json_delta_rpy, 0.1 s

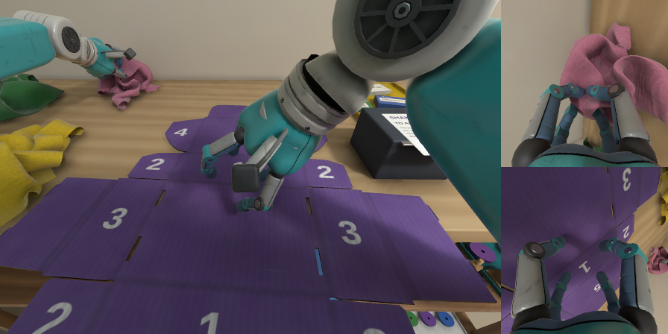R 369 17 47, 26 50 -83, 90 18 39, 66, tips 0 -43 124, 36 0 123, 0 36 123, -40 0 124. L 782 375 72, 88 8 -46, -26 -74 -62, 10, tips 0 12 121, 10 0 120, 0 -11 120, -11 0 120. Base. Head 0 40. Camera 162 1 233, 76 0 -65, 0 -100 0

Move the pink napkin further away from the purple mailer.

{"right": {"position": {"x": -14.7, "y": -23.3, "z": 0.5}, "rotation": {"roll": 3.7, "pitch": -1.9, "yaw": 1.5}, "grip": 0.13, "thumb": {"thumb_x": 0.0, "thumb_y": 8.1, "thumb_z": -4.1}, "index": {"index_x": -10.4, "index_y": 0.0, "index_z": -6.1}, "middle": {"middle_x": 0.0, "middle_y": -10.4, "middle_z": -6.1}, "ring": {"ring_x": 10.6, "ring_y": 0.0, "ring_z": -6.2}}, "left": {"position": {"x": -7.3, "y": -1.7, "z": 7.2}, "rotation": {"roll": 0.0, "pitch": 1.4, "yaw": -0.8}, "grip": 0.33, "thumb": {"thumb_x": 0.0, "thumb_y": -7.2, "thumb_z": 0.1}, "index": {"index_x": -7.4, "index_y": 0.0, "index_z": -0.3}, "middle": {"middle_x": 0.0, "middle_y": 7.0, "middle_z": -0.1}, "ring": {"ring_x": 6.8, "ring_y": 0.0, "ring_z": -0.2}}}
